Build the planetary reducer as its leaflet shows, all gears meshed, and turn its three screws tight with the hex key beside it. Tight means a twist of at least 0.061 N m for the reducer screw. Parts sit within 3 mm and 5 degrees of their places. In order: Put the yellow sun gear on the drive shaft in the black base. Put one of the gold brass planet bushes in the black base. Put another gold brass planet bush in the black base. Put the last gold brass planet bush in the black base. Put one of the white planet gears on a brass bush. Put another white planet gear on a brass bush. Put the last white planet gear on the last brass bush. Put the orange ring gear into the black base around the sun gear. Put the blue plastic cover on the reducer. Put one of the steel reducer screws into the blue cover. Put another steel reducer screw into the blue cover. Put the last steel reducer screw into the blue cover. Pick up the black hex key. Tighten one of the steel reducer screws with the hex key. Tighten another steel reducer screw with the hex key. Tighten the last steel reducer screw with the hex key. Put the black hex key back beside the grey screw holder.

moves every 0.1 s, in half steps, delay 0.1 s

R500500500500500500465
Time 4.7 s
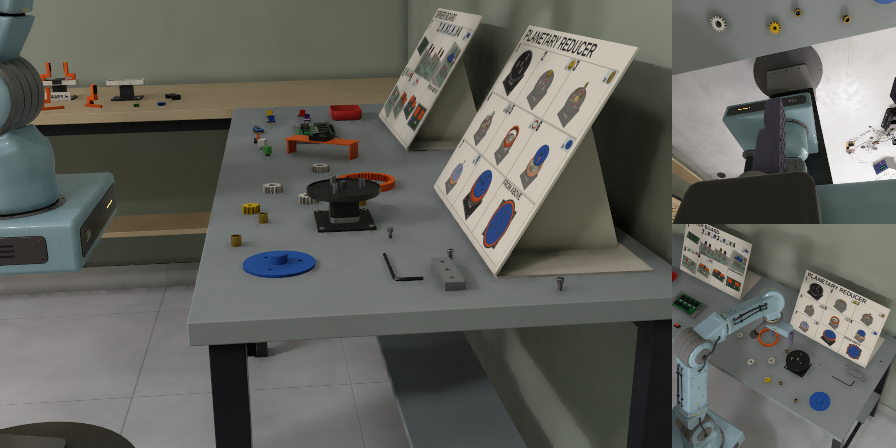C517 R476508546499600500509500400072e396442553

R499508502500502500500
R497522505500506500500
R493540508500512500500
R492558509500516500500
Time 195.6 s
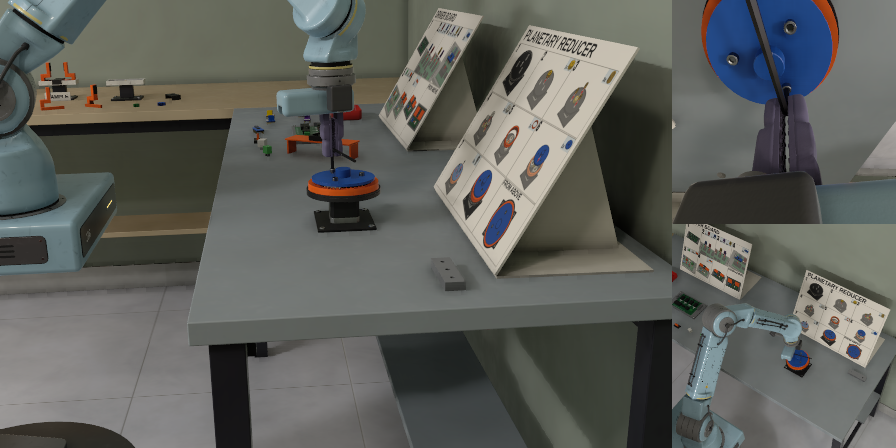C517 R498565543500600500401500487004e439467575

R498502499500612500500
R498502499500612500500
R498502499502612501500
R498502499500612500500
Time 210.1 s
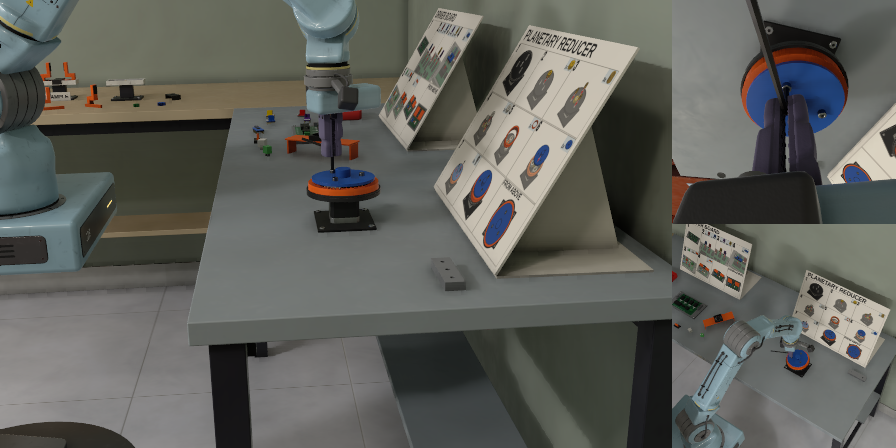C517 R497565544500600501596500529004e433461542

R502502501500614500500
R500502500500616500500
R500502500500614500500
R502502501499614502500
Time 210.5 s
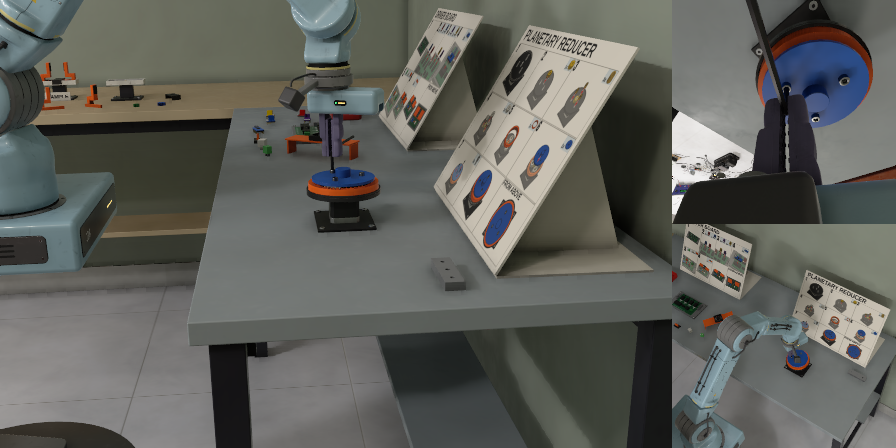C517 R497565544501600501578500437004e434461550

R502502501499616502500
R503502499499616502500
R501502498502614501500e510508546
R501502498502614501500
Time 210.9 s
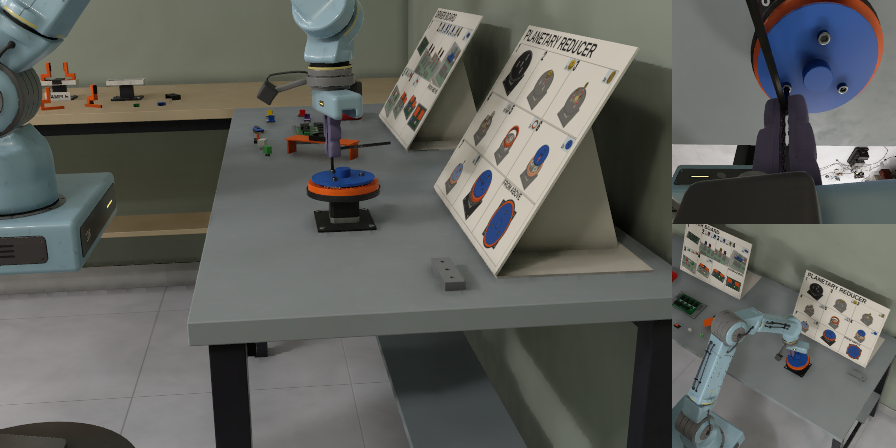C517 R497565544500600500512500401004e436462559

R501502498500616500500
R501502498501614503500
R501502498502614501500
R501502498502616501500
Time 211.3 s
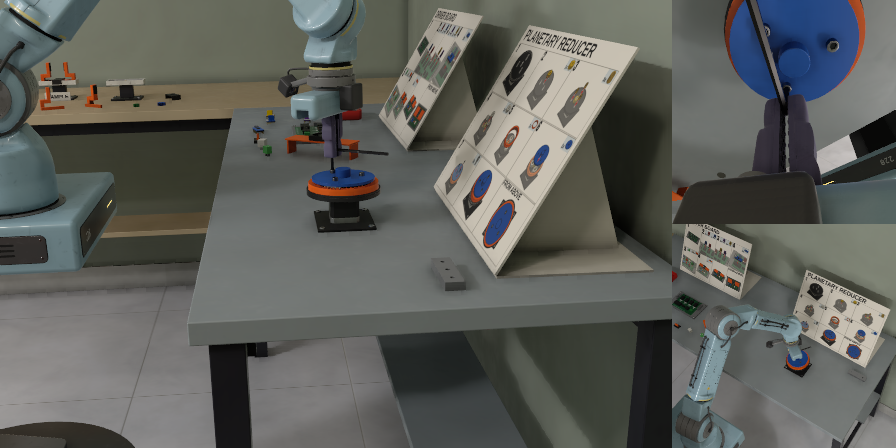C517 R498565544500600500431500427004e437464569

R501502498500616500500
R499502497502612501500
R499502497502614501500
R499502497500614500500e512532554
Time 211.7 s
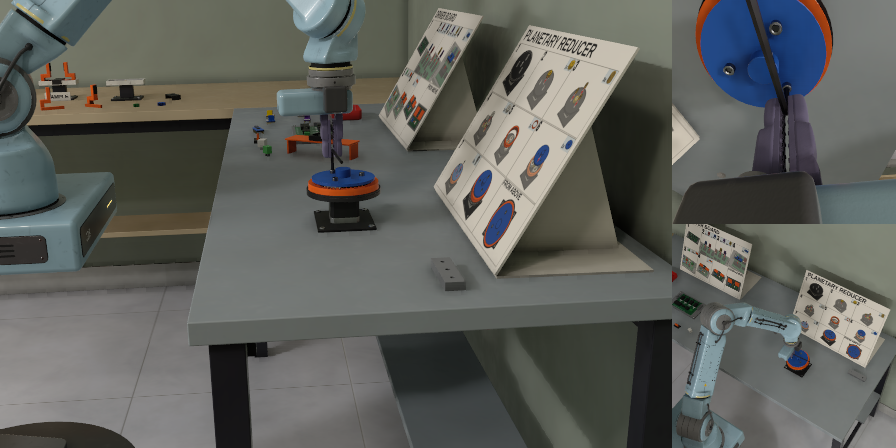C517 R498565543500600501400500507004e440469578

R498502499500614500500
R498502499500614500500
R498502499500614500500
R498502499500614500500
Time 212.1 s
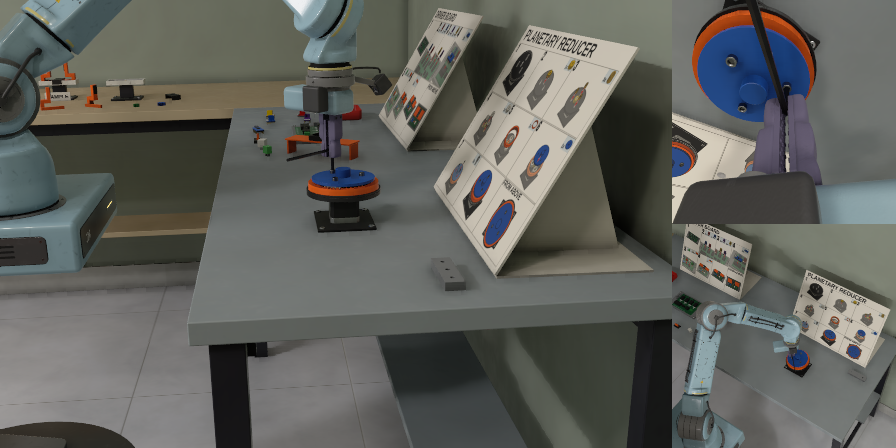C517 R497565543500600500441500581004e442476590

R498502499500612500500
R500502500500600500500
R500502500500584500500
R500502500499562497500
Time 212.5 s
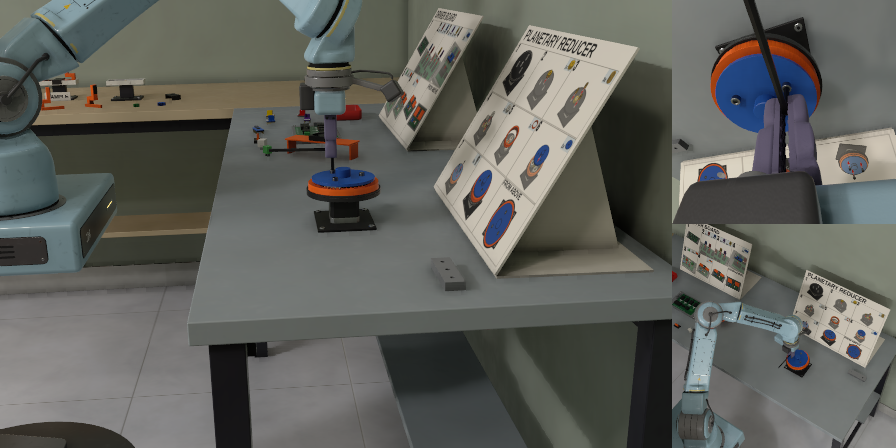C517 R497565543499600500514500599004e445485598

R500502500498540499500
R501502498500522500500
hold
R500500500500500500500
